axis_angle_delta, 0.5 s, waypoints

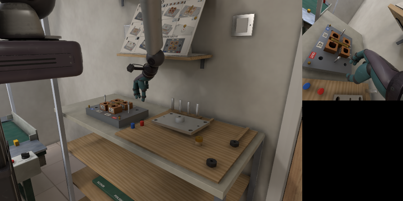R 497 202 120, 4 6 -100, 11 99 7, 36, tips 15 20 125, 24 70 126, 6 72 126, -10 40 66, -22 39 60. Base. Camera -9 -557 380, 58 76 -29, 80 -60 -1

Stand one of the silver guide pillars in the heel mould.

position: 12.1 -17.5 -1.3; rotation: 0.21 -0.02 -0.98 26.7; gripper: 2.7; thumb: 0.0 0.6 0.0; index: 0.0 -0.2 0.0; middle: 0.0 -0.4 0.0; ring: 0.0 0.0 0.1; little: 0.1 0.0 0.0
base: 0.0 0.0 0.0
